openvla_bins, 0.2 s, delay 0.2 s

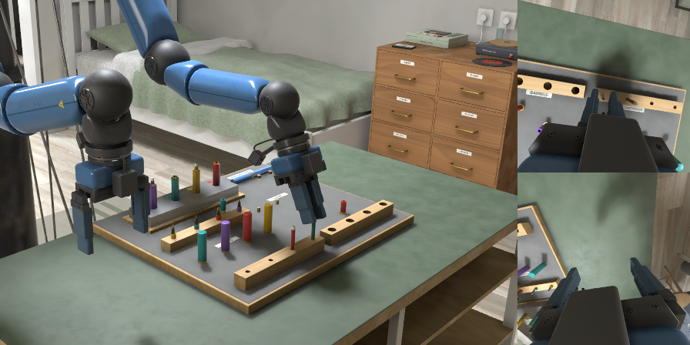R -226 96 1120, -2 93 36, -68 25 -69, 94. L 102 80 1353, 29 96 6, -68 25 -69, 21. Base. Camera 1474, 3 -93 -36

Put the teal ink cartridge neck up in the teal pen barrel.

128 128 128 128 128 128 255 128 129 128 128 128 128 0 128 128 128
